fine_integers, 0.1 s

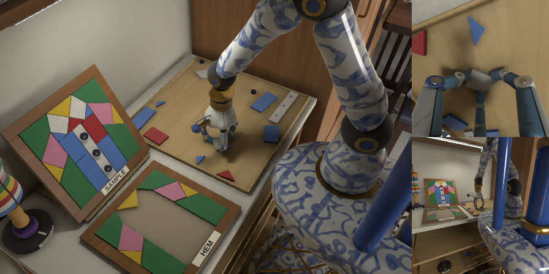R 409 96 21, 0 0 -100, 79 -61 0, 45, tips 0 -30 146, 26 15 146, -27 15 146. Base. Camera -59 680 845, 46 -51 -73, -75 -66 -1
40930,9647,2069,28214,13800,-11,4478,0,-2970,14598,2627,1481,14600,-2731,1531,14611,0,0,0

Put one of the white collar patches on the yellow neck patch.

40878,9873,3645,28226,13796,-5,2993,0,-2476,14466,1868,1130,14379,-1929,1106,14387,-3,6,1
